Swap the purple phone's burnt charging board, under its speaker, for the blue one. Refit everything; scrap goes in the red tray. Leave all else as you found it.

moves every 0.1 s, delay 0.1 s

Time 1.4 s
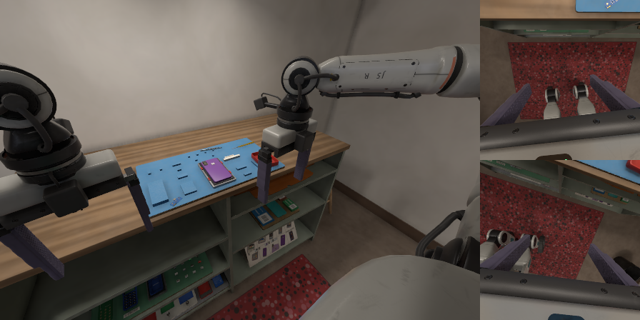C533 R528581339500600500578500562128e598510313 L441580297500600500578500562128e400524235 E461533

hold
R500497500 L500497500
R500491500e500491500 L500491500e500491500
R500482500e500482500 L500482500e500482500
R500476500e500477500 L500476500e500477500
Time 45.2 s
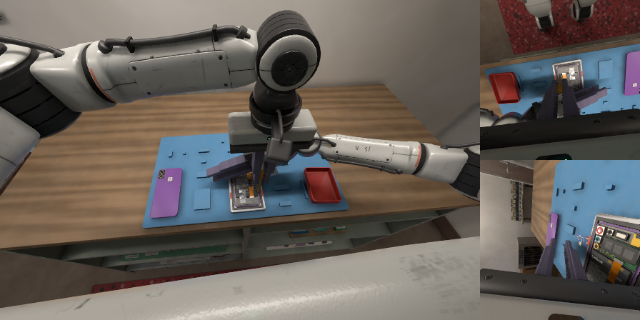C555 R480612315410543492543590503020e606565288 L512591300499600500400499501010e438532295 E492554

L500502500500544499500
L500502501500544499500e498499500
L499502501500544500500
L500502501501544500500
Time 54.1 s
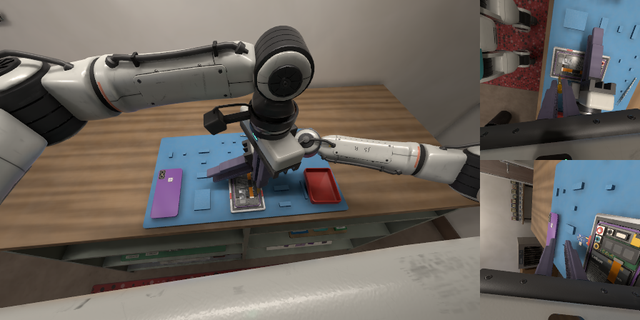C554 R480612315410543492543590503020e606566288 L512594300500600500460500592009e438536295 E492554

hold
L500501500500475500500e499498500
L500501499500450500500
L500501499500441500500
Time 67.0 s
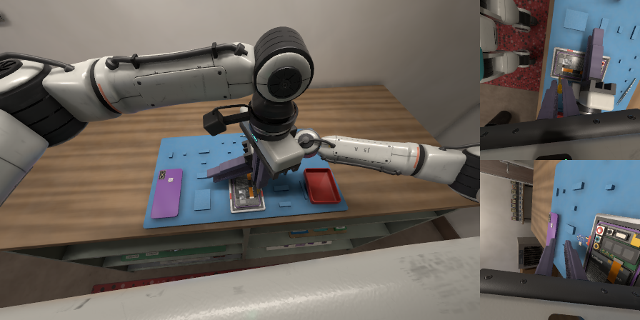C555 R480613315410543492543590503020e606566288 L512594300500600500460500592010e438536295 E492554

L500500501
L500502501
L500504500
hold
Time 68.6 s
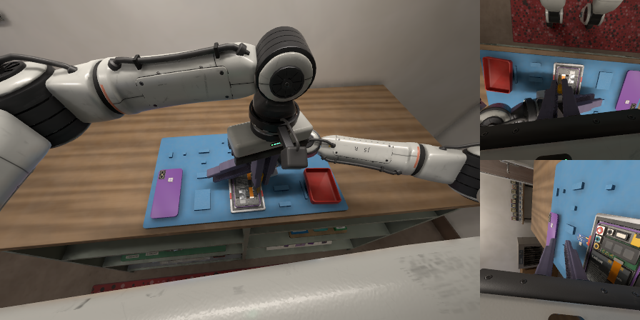C554 R480613315410543492543590503020e606566288 L512594300499600500409499458010e438537295 E492554

L501501500500441499500
L501501500500441499500
L501501500500440500500e500500500
L501501500500440500500
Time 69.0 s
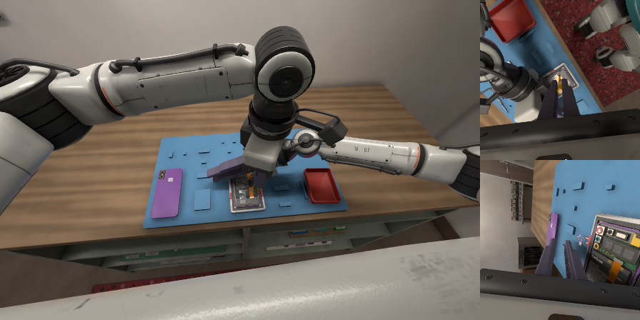C554 R480613315410543492543590503020e606566288 L512594300500600500476500403010e438538295 E492554

L501501501500440500500
L500501501500440500500
L500500501500441500500e500501500
L500500500500441499500
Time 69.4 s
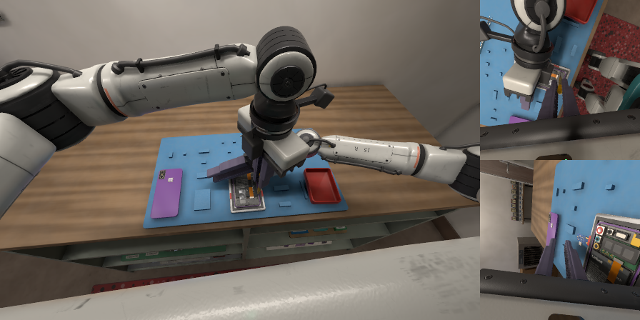C555 R480613315410543492543590503020e606566288 L512594300500600500562500422010e439538295 E492554

L499500500500441499500
L499500500500441500500
L500500500499440500500e500500500
L500500500500440500500
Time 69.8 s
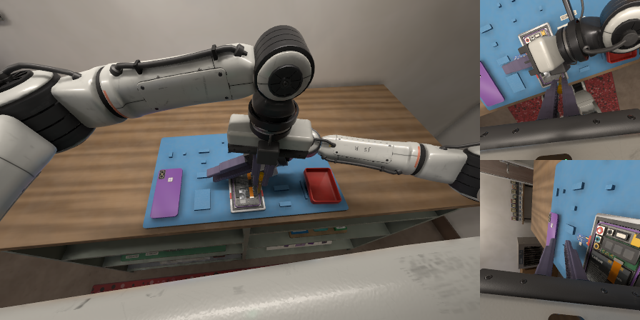C555 R480612315410543492543590503020e606566288 L512594300500600500600500499010e438539295 E492554

L499500500500441500500
L499500499500441500500
L500500500500445500500
L500500500500466500500
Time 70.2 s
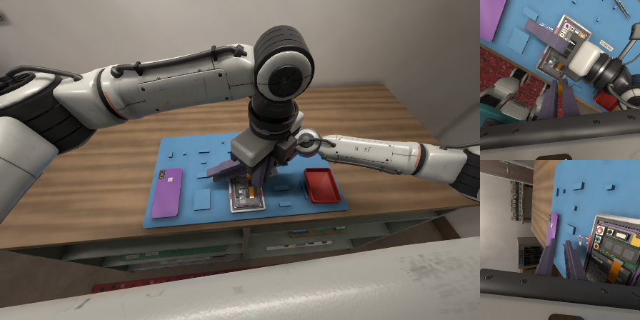C555 R480612315410543492543590503020e606566288 L512594300500600500563500577010e438540295 E492554

L500500500500488500500
hold
hold
L500496500e498492500
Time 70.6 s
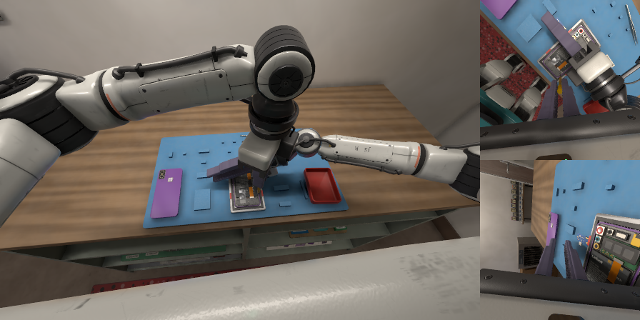C555 R480612315410543492543590503020e606566288 L512594300500600500546500589010e439540295 E492554

L500493500e499485501
L500495499e498486501
L499498499e496494500
L499498499e498495500
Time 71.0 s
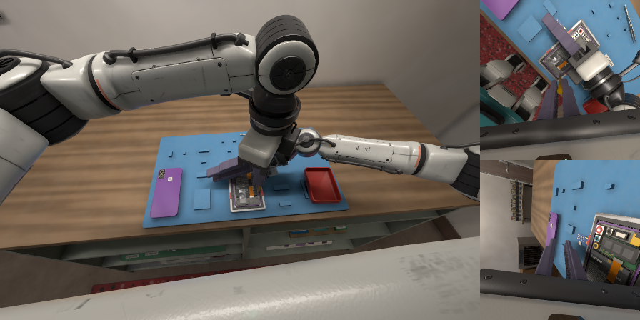C555 R480612315410543492543590503020e606565288 L512591300500600501547500588010e438535295 E492554

hold
hold
L500500501
hold
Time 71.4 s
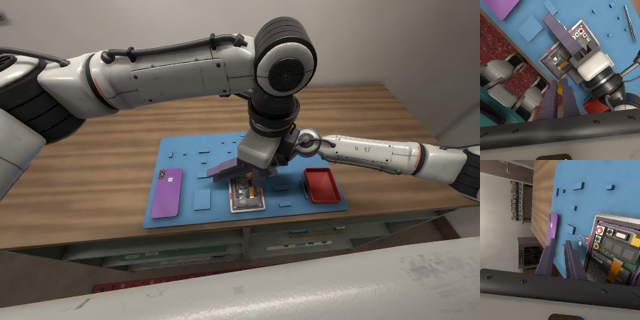C555 R480612315410543492543590503020e606566288 L512592300500600500547500588010e438535295 E492554

hold
L500500501500524500500
L500500501500548500500
L500500501500556500500
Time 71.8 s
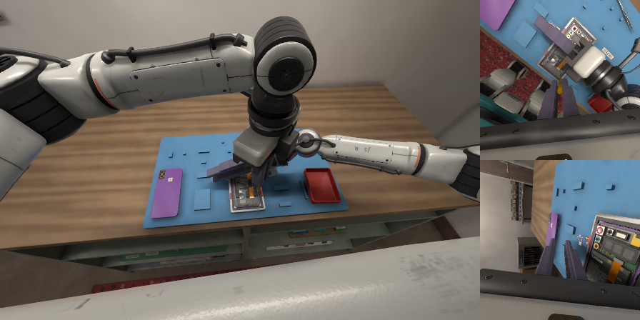C555 R480612315410543492543590503020e606566288 L512592300500600500567500574010e438535295 E492554

L500500501500557500500
L500500501500557500500e499498500
L501500501500553500500
L501500501500533500500
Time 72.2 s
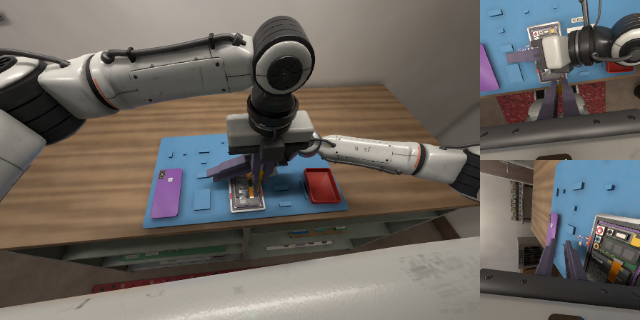C555 R480612315410543492543590503020e606566288 L512592301500600500600500498010e437535295 E492554

L500500500500512500500
L500500500
hold
hold
L499500500500522500500
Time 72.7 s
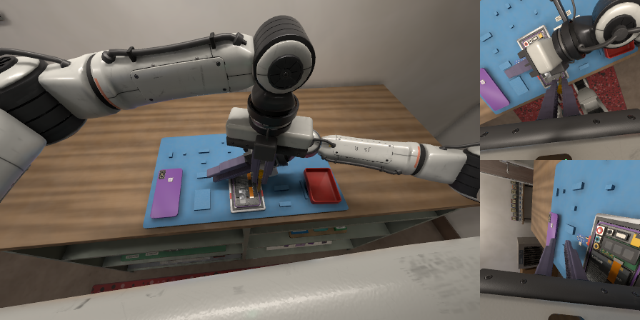C555 R480612315410543492543590503020e606566288 L512592301500600500598500479010e438535295 E492554

L499500500500545500500
L499501499500553500500
R499500500 L499501498500554500500e498497500
R495500498 L498500498500554500500
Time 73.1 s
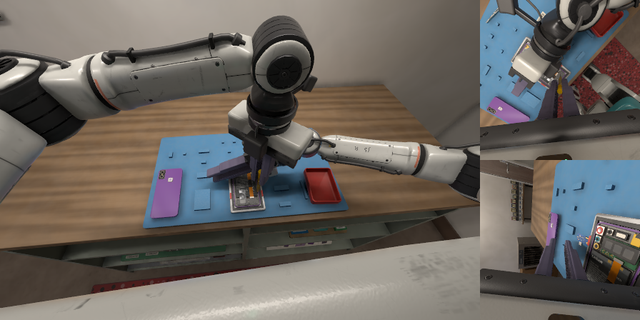C555 R480612315410543492543590503020e606566288 L512592301500600500573499432010e437536295 E492554

R490500495 L498500498501554500500
R487500494 L498501497500554500500
R488500494 L498501497500554500500
R493500497 L498500497500554500500
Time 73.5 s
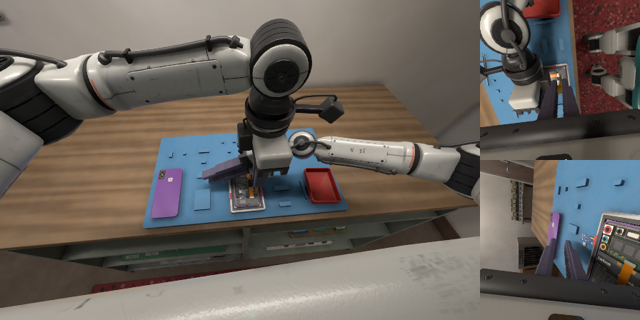C555 R476612313410543492543590503020e604566290 L511592300500600500500500400010e437535295 E492554

L498500497500554500500
L498501498500554500500e498497500
L498501498500554500500
R500500499 L497500497500554500500
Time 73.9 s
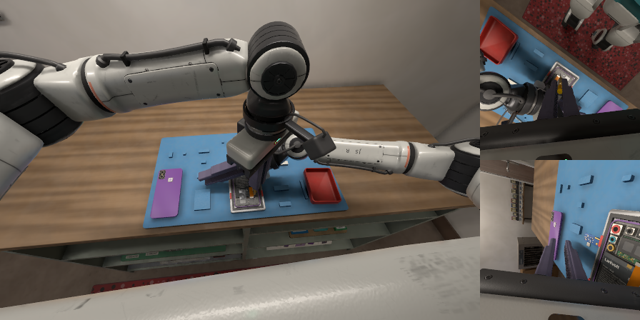C555 R474613312410543492543590503020e603566290 L510593298500600499420499439010e436535295 E492554

L497500497500554500500
L496501497500553499500
L496501498500553500500
L496500498500554500500
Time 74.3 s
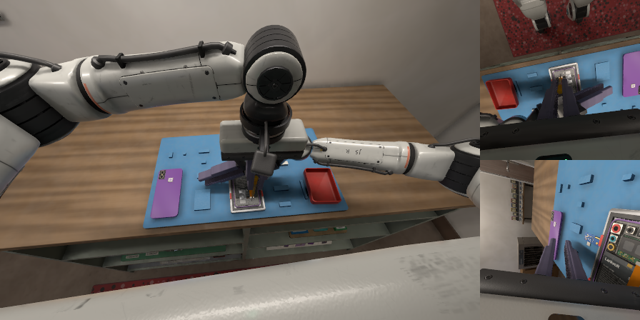C555 R474613312410543492543590503020e603566290 L508593297500600500401500516010e434536295 E492554

L497500498500554500500e497496500
L497501499500554500500
L496500499500550500500
L498500499500531500500
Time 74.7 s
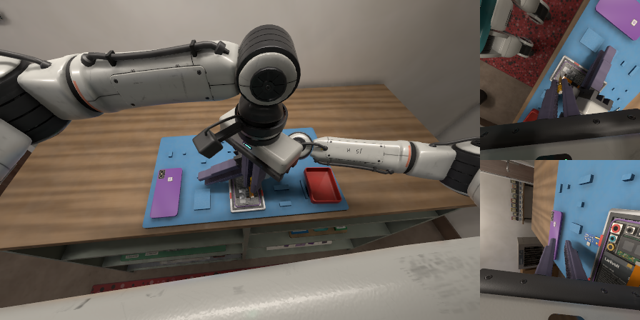C555 R474612312410543492543590503020e603565290 L507592297499600500436499577010e433535295 E492554

L499500500500511500500
L500500500
hold
hold
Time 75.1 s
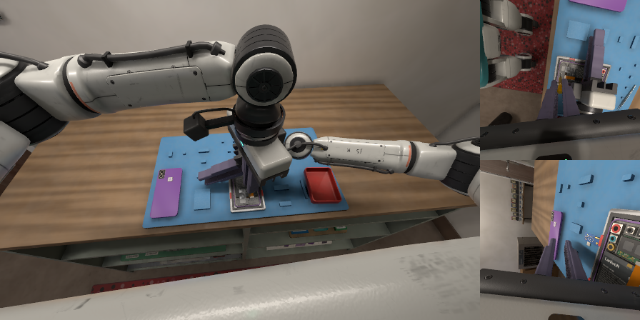C555 R474612312410543492543590503020e603565290 L506592296500600500460500592010e432535295 E492554

L500502499
L500503499
L500503500
L500503500
hold
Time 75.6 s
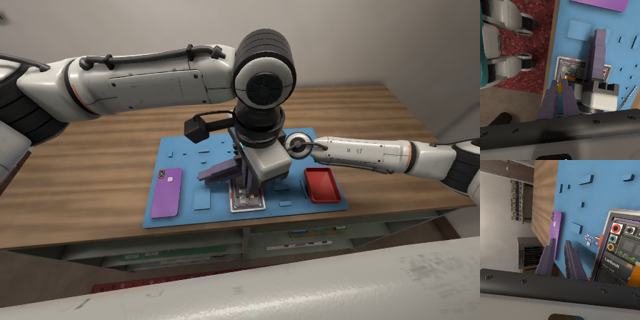C555 R474612312410543492543590503020e603565290 L506593296499600500460500592010e432535295 E492554

hold
hold
hold
hold
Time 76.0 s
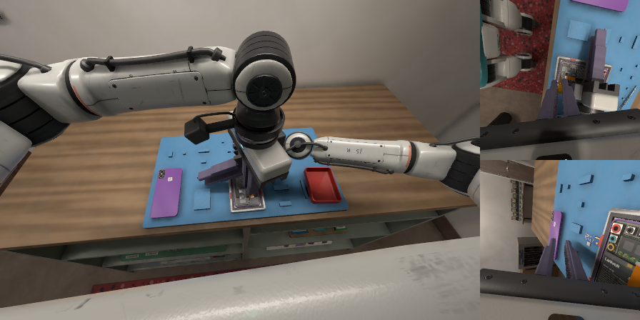C555 R474612312410543492543590503020e603565291 L506594296500600500460499592010e432536295 E492554

L501501500500476500500
L501501500500451500500
L502501500500441500500
L502501500500440500500
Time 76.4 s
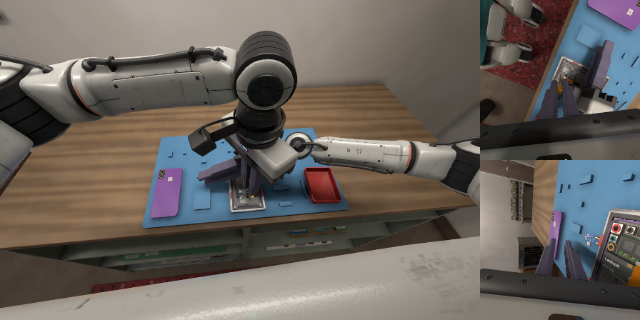C554 R474612312410543492543590503020e603565291 L507594296499600500430499572010e433536295 E492554

L502501501500440500500e499499500
L501501501500440500500
L501501501500440500500
L501501501500441500500
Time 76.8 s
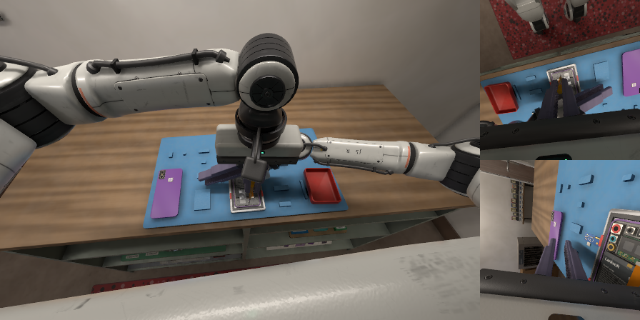C554 R474613312410543492543590504020e603566290 L507594296500600500401500489010e433537295 E492554

L501501502500441500500
L500501502500441500500
L500501502500441500500e499500500
L500501501500441500500
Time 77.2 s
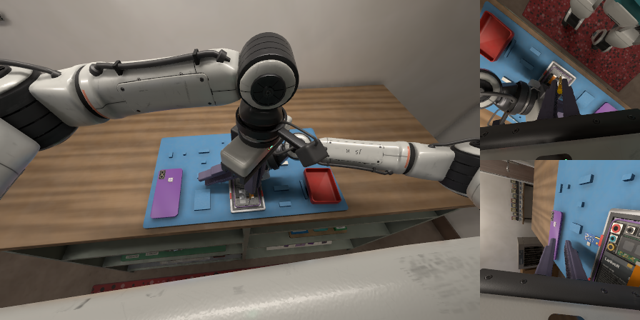C554 R474613312410543492543590503020e603566290 L508594297500600500446500416010e433538295 E492554

L499501501500440500500
L499501501500440500500
L499501501500441499500
L499501500500441499500e498499500
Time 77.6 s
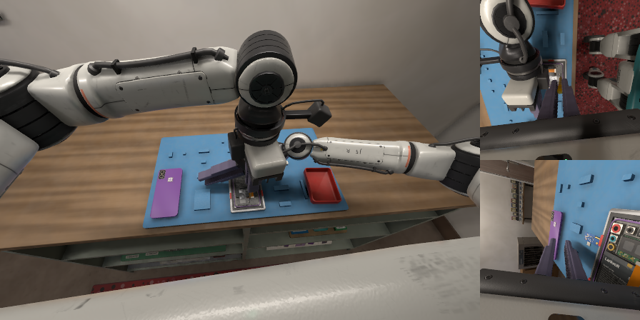C554 R474612312410543492543590503020e603566290 L507594298500600500533500405010e433538295 E492554

L498501500499441500500
L498501500499441500500
R500499501 L499501499500440500500
L499501499500440500500
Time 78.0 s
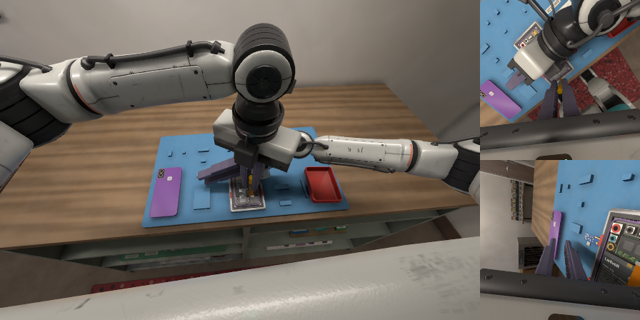C555 R474611312410543492543590503020e603565291 L506593298500600500594500466010e432536295 E492554

L499501499500441499500
L499501498500441499500
L500501498500441500500
L501501498499445500500
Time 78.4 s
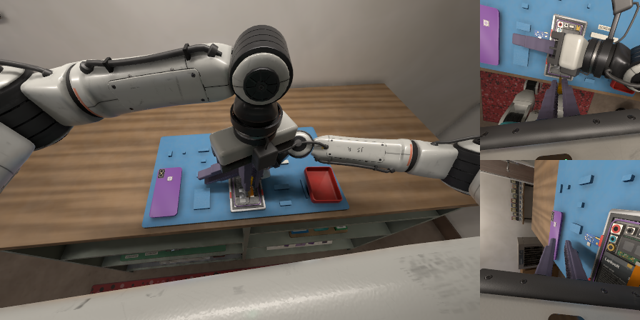C555 R474611312410543492543590503020e603565291 L506593297500600501578500562010e432538295 E492554

L501501499499465499500
hold
hold
hold
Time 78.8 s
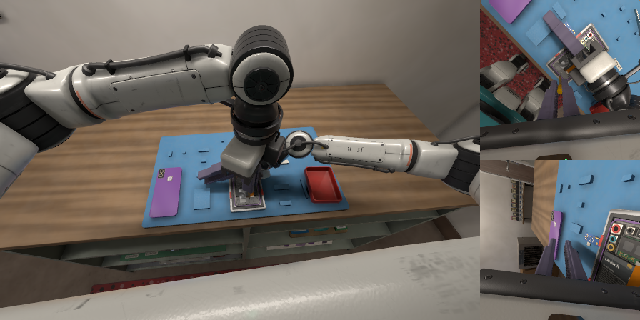C554 R474611312410543492543590503020e603565291 L506593297500600500546500589010e432538295 E492554

L500499500
L500498500500504500500
L500498501500525500500
L500498501501548500500
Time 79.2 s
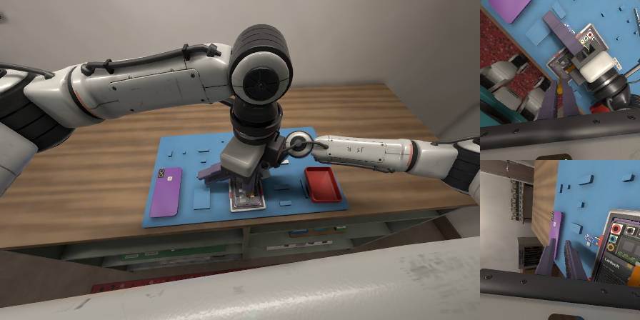C555 R474611312410543492543590503020e603565291 L506592297500600500548500588010e432538295 E492554

L500499501501558500500
L500500501500559500500
L500500501500559500500
L501500501500559500500
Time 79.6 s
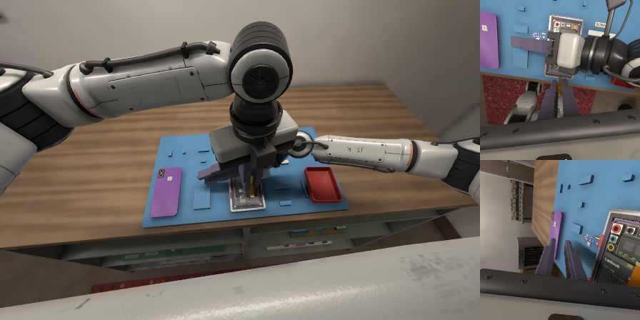C554 R474611312410543492543590503020e603565291 L506592297501600500596499527010e432538295 E492554

L501500501500559501500e501497500
L501500501500559501500
L502500501501559500500
L502501500500560500500
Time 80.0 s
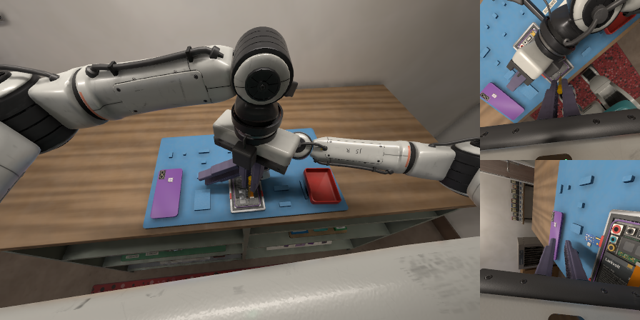C554 R474612312410543492543590504020e603566290 L506594298500600500581500442010e432539295 E492554

L501500500500560500500
L501500499500559500500
L501500499500559500500
L501500499500559500500
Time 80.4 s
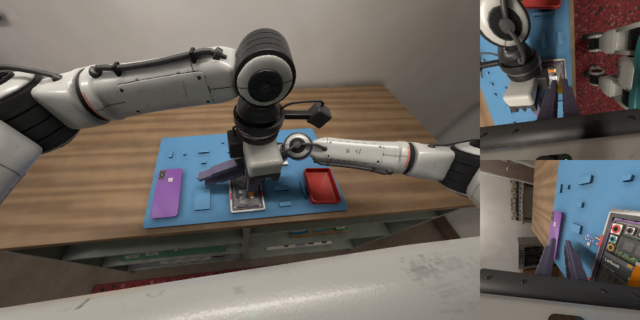C555 R474613312410543492543590503020e603566290 L507594298500600499505500400010e433539295 E492554

L501500499500559499500
L501500499500560499500
L500500499501560500500
L500500498501559500500
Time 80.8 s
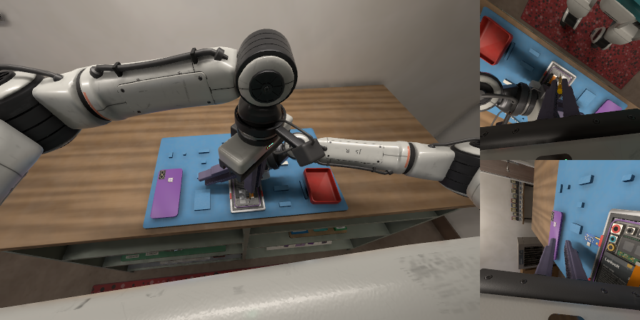C555 R474613312410543492543590503020e603566290 L507594297500600499425500434010e433539295 E492554

L500500498500559500500
L499500499500559500500
L499500499500559500500
L499500499500559500500
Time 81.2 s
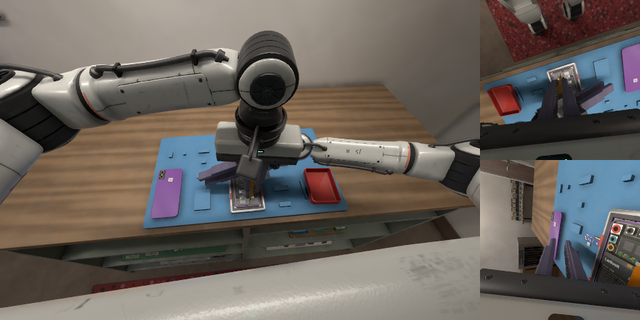C555 R474613312410543492543590503020e603566290 L507594296500600500402500518010e433539295 E492554

L499500500500560500500
L498500500500556500500
L499502500500534500500
L500504500500512500500
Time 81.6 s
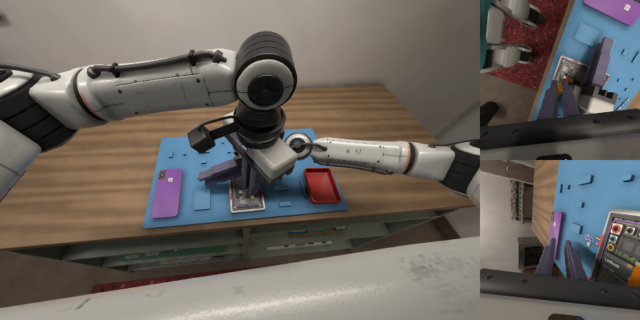C555 R474613312410543492543590503020e603566290 L507594296500600500456500590010e433539295 E492554

hold
hold
hold
L500499500
